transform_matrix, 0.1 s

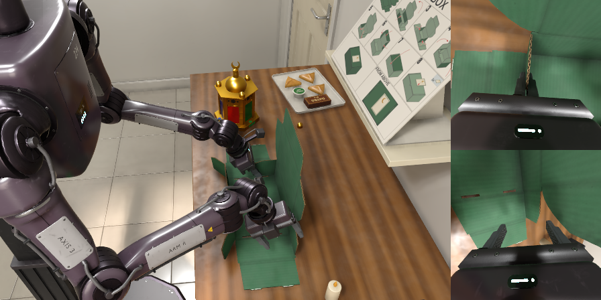R 550 -84 941, 43 0 -90, 90 0 43, 85. L 530 223 878, 49 0 -87, 0 -100 0, 3. Base. Camera 382 -662 1796, 4 74 -67, 100 -8 -4
right matrix: 0.004 0.901 0.433 0.550 1.000 -0.004 0.000 -0.084 0.002 0.433 -0.901 0.941; gripper: 0.085
left matrix: 0.874 -0.004 0.486 0.530 -0.002 -1.000 -0.004 0.223 0.486 0.003 -0.874 0.878; gripper: 0.003
base: 0.000 0.000 0.000

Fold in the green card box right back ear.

right matrix: 0.005 0.901 0.433 0.567 1.000 -0.004 -0.002 -0.077 0.000 0.433 -0.901 0.906
left matrix: 0.883 -0.001 0.469 0.528 0.000 -1.000 -0.002 0.225 0.469 0.002 -0.883 0.866; gripper: 0.004
